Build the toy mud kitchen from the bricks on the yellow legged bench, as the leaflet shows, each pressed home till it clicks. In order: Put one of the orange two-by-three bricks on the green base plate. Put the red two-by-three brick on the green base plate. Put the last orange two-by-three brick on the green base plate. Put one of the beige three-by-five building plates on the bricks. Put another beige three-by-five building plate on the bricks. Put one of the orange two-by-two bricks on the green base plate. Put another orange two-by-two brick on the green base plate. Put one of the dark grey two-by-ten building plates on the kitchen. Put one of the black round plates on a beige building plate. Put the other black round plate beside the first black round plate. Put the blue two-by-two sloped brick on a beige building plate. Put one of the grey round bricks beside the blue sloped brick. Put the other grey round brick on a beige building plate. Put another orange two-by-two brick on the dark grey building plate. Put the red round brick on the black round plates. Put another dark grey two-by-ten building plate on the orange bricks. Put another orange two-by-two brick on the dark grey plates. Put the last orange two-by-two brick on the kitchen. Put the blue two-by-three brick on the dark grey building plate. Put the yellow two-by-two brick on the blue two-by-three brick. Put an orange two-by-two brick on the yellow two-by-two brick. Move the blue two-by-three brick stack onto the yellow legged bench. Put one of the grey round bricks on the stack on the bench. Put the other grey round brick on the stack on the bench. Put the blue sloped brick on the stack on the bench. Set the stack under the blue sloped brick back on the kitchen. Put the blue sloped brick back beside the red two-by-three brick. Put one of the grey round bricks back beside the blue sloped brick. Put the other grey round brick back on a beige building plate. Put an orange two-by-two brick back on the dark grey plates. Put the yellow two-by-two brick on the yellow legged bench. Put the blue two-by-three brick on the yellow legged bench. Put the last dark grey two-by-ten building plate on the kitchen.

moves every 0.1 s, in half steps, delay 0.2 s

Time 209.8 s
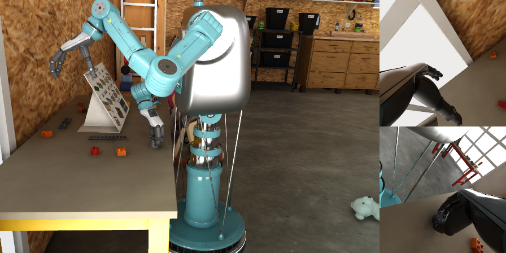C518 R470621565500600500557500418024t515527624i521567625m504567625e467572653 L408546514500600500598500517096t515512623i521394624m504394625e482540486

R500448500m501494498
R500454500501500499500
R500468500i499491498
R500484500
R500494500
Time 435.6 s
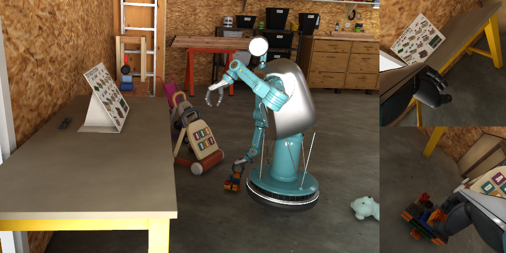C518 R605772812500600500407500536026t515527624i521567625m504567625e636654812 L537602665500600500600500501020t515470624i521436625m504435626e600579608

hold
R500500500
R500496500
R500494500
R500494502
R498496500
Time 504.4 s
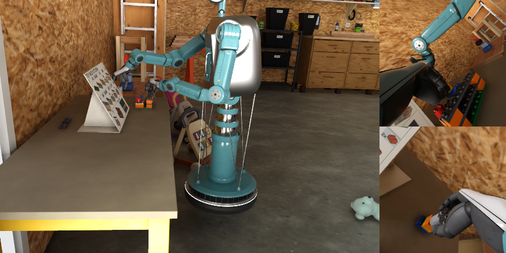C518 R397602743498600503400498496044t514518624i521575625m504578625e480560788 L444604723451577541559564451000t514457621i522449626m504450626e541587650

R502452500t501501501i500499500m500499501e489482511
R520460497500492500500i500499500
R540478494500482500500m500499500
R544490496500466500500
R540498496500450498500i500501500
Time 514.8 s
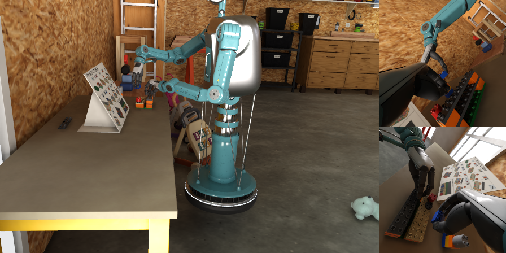C518 R425596740500600501471500404026t515526625i522567625m505568625e483557808 L443605724451577541559564451000t514450621i522447626m504449627e540587651

R458484504502560500500 L499434482496490492500t502497499i498510496m501505497e505504522
R456492504502560500500 L500422460491482488500t503496499i498511496e496500508
R454496506500560502500 L501426436489476485500t503495498i499512495e481494477
R452500506500560502500 L502434418489474483500t502501501i499507497m501503498e472490461
R452502504502560500500 L501442410489474483500t501505502i500504499m500502499
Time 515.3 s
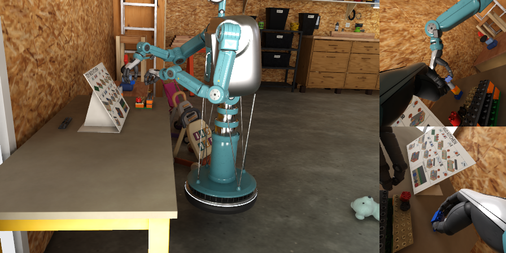C518 R414591741501600501425501434026t515526625i522567625m505568625e482557806 L444588718452581534566559454000t514450621i521447626m504449626e540587655

R454504504502560500500 L501448408491474482500t501506501
R454506506500560500500e484492457 L501452404491474480500i500504499
R456508506500554502500 L499454404491476480500t500505501
R466510504502536502500 L499456402491476480500t500505501i500503499m500501499
R476514501t503524493 L501458402493474480500i500502499
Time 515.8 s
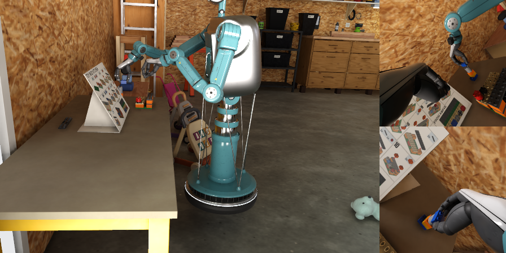C518 R401592743501600501402501482026t515526625i522567625m505568625e479557796 L444574693460590516584543468000t514452621i523448626m504450626e533585647

R484512503500504500500 L501456402495474478500
R492508502 L499456402495476478500
R496504500 L499456402497476478500i500499500
L499456402497474480500
R498502500 L499456402497474480500t500504501e455448448
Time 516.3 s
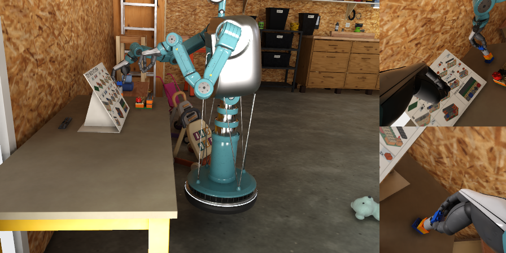C518 R396594743501600501400501494026t516526625i522567625m505568625e477555790 L445562667475597504596525486000t513454621i523451625m503450625e520578639

L499456402499476478500e466434422
L499458402501476478500m500499500e481422407
L499460408501476482500i501498501e495420408
L500468428501480486500t500503501e502434430
R500500500 L501478450499488490500e506452454
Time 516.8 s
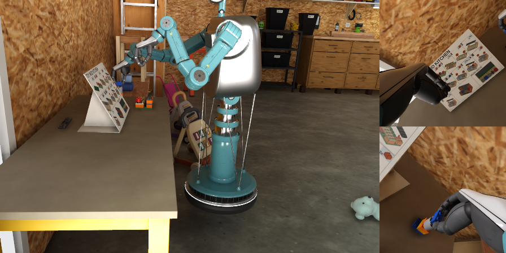C518 R396594743501600501400501494026t516526625i522567625m505568625e477555790 L445551641494600500599506509000t513455621i523451625m503450625e510563622

L499488474500494494500m500501500e505474476
Lt499502500
hold
L500502500t499501500
hold
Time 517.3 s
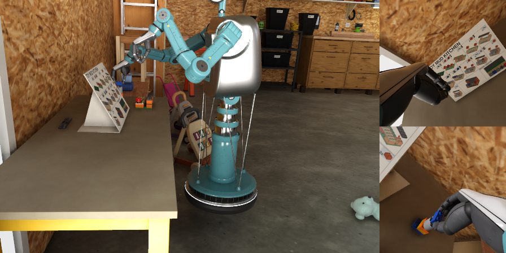C518 R396594743501600501400501494026t516526625i522567625m505568625e477555790 L446547632500600500599500517000t513457621i524449626m503450626e511552611

Li499501500
R502498500 Lt499500501
Lm501501499
R502498500 Li499501500
hold
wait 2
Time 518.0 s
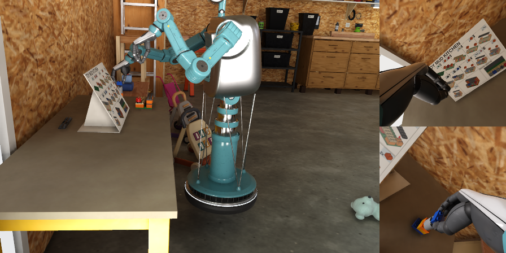C518 R396594743501600501400501494026t516526625i522567625m505568625e477555790 L446547631500600500599500517000t513457621i523449626m504450625e511552611

R500508500502504498500 Li500501500
R500516500502506498500
R500514498
R500510500
R500506500
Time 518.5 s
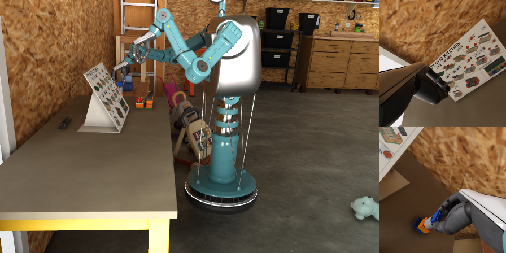C518 R397595743502600502400502496026t516526625i522567625m505568625e477555789 L446547632500600500599500517000t513457622i522450626m504449625e511552611

hold
Li499502499
hold
hold
R500510500t504530490i498482495m500489496
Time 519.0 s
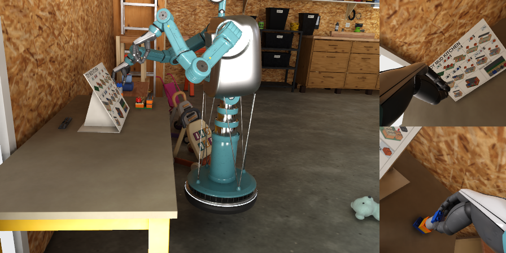C518 R397597743502600502400502496026t516526625i522567625m505567625e477556789 L446547632500600500599500517000t513457622i522450625m504449625e511552611

R500516500t505531489i498481494
R502522502
R502526502
R502522502
R502522502
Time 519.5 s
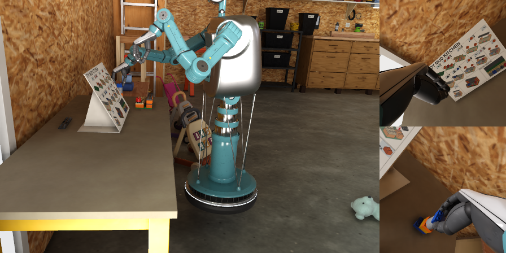C518 R396598743501600502400501496025t516526625i521567625m504567624e477556789 L446547631500600500599500517000t513457622i522450625m504449625e511552611

hold
Rt502532488i500481493m500491497
R502520502t502524492i500485495m500493498
R502512502t501508498i500495499m500498499
R502502502t500499500i499500500m501500500
R502500502t500499500i499501500m500501500
Rt500498500i500502500m500502500
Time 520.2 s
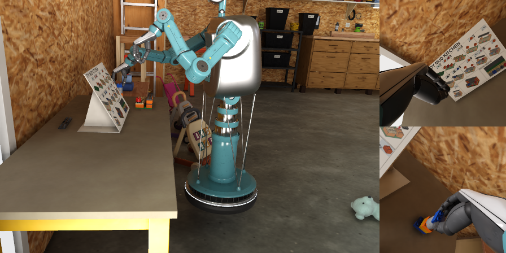C518 R396598743501600502400501496027t516525625i521567625m504568624e477556789 L446547631500600500599500517000t513457622i522450625m504449625e511552611

Ri500502500m500503500
R500502500t500494500i500505500m500506500
R498504502498500502500t500494500i500506500m500507501
R498506504496502504500m500504501
R498508508t500498500
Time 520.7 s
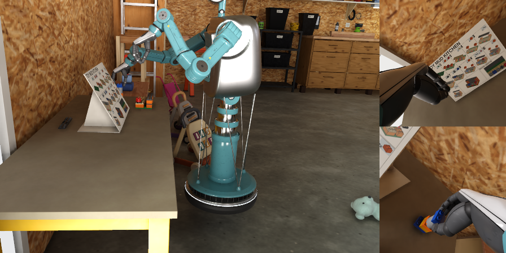C518 R397598743502600502400502496036t515521625i520572625m504573624e478556789 L446547632500600500599500517000t513457622i522450625m504449625e511552611

R498508506
R500506504
R500502502t500501500
hold
Rt500504500i501497500m500497500
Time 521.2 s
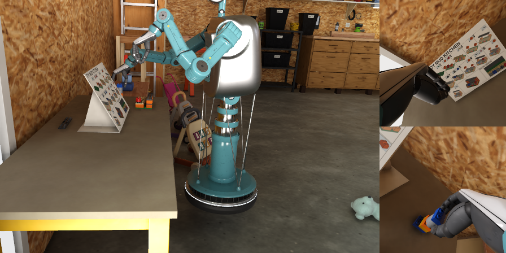C518 R396600745500600500400500497042t515518625i521575625m504575625e479557790 L446547632500600500599500517000t513457622i522450625m504449625e511552611

Rt500509500i501491500m500491500
Rt500513500i500488500m500488500
Rt500503500i500498500m500499500
Rt501512497i499494498m500497499
Rt502523492i499487495m500494497
Rt502529489i499481494m500490496
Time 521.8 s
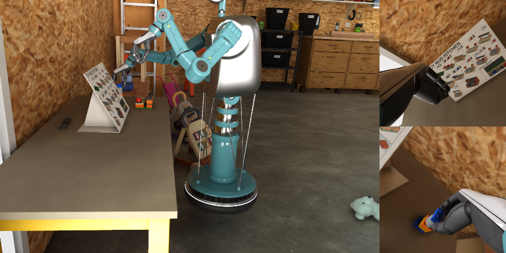C518 R396599745500600500400500497029t515524625i521569626m504569626e479557790 L446547632500600500599500517000t513457622i522450625m504449625e511552611

hold
Rt502528490i500480494m500489496 Li499502499
hold
hold
hold
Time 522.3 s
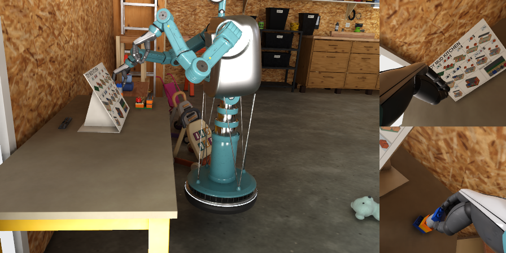C518 R396600745500600500400500497026t515528624i521568625m504568625e479557790 L446547632500600500599500517000t512457622i521450625m504449625e511552611

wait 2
R500506500
R500510500
R502514500
R502520500
R500522500
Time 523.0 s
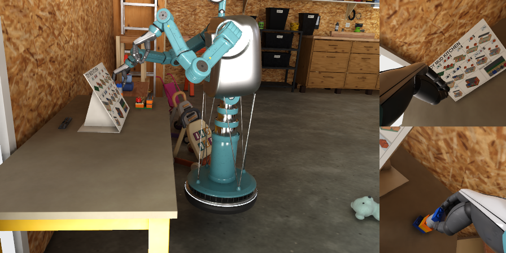C518 R396600745500600500400500497025t515527624i522568625m504568625e479558790 L446547632500600500599500517000t512457622i521450625m504449625e511552611

Li500502500
R502520500
hold
Li500503499
hold
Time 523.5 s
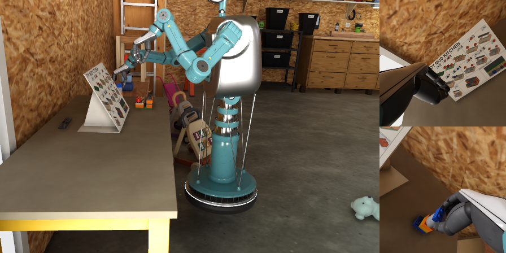C518 R396600745499600500400499497025t514527624i522567625m504568625e479558790 L446547632500600500599500517000t512457622i521450626m504449625e511552611

Rt503522493i499486496m501492498
R502510500t501508498i500495499m500497499
R502502500t500499500i500501500m500501500
R500500500t500499500
Rt500499500i500502500m500502500
Rt500499500i500502500m500503500
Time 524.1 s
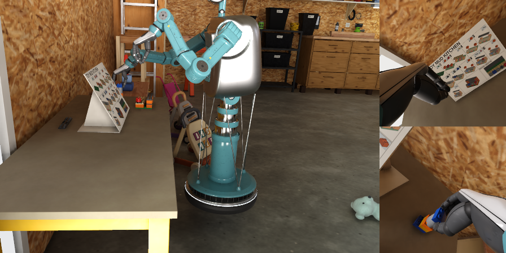C518 R396600745500600500400500497028t514525624i522568625m504568625e479558790 L446547632500600500599500517000t512457622i522451625m504449625e511552611

Rt500494500i500506500m500506500
R500498500t501492500i500507500m500507500
R500494500t501494500m500504500
R500492500
R500494500
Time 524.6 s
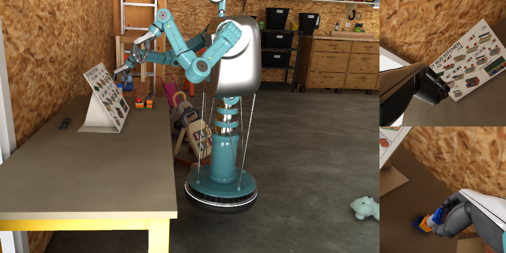C518 R396600745500600500400500497042t515518624i522575625m504576625e479558790 L446547632500600500599500517000t512457622i522451625m504449625e511552611

hold
hold
hold
R498494496500498492500
R498490492501496484500t500504500i500497500m501498500
R498492492t500509500i500492500m501492500 L500500500
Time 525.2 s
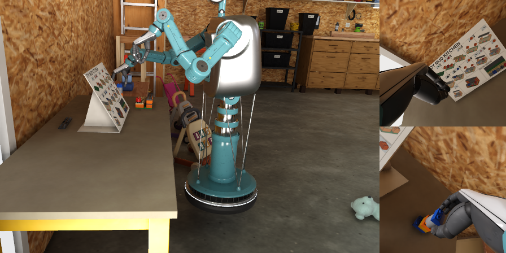C518 R396599745500600500400500497044t515517624i522577625m504576625e479557790 L446547632500600500599500517000t512457622i522451625m504449625e511552611

R500498498500500494500t500512500i500488500m500489500
R500500500500500498500t500511500i500488500m500489500
Rt500502500i499499500m500501500
Rt501511497i499496498m500500499
Rt502520493i499491496m500497497
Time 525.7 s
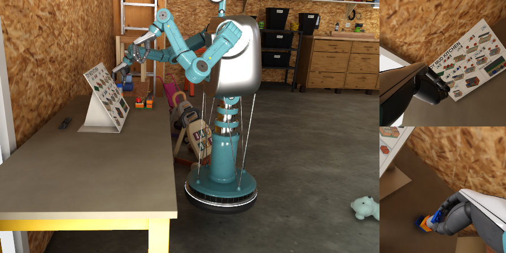C518 R396597744508600501400508496028t515524625i522568626m504568626e476554787 L446547632500600500599500517000t512457622i522451625m504449625e511552611

Rt502522492i499486495m500493497
Rt502521493i499483495m500491497
hold
hold
hold
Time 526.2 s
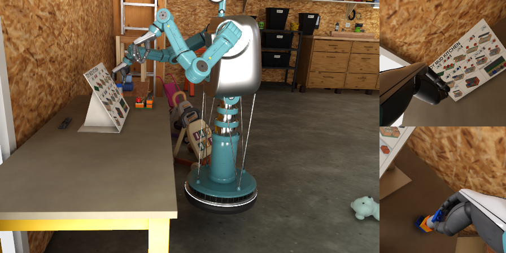C518 R396598744508600501400508495026t515528623i521569625m504569625e476554787 L446547632500600500599500517000t512457622i522451625m504449625e511552611

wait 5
R500496500
R500492500
R500484500
R500478500
R500478500
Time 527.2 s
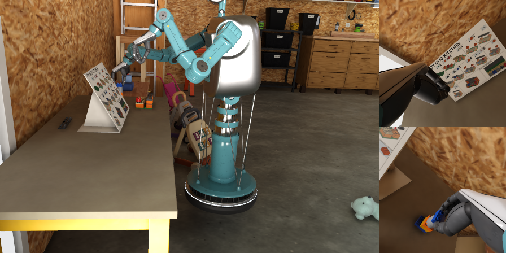C518 R396597744508600501400508495026t515527624i520568625m504568624e476554787 L446547632500600500599500517000t512457622i522451625m504449625e511552611

R500480500
R500486500
R500490500t501521494
hold
hold
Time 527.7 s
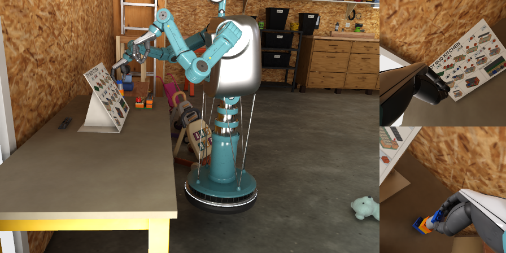C518 R396592744508600501400508496025t515527624i520568625m504567624e475552788 L446547632500600500599500517000t512457622i522451625m504449625e511552611

hold
R500504500502502504500t501522493i500485496m501495499
R502510500505504510500
R504512500507504512500
R502512502507506514500
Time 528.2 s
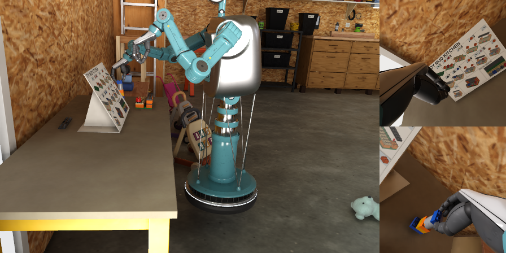C518 R396592744506600502400506496025t514527624i521568625m504567624e475553788 L446547632500600500599500517000t512457622i522451625m504449625e511552611

R502512502507506512500
R502512500505504512500t504521494m500493498
R502510500
R502512500502502502500
R500508500
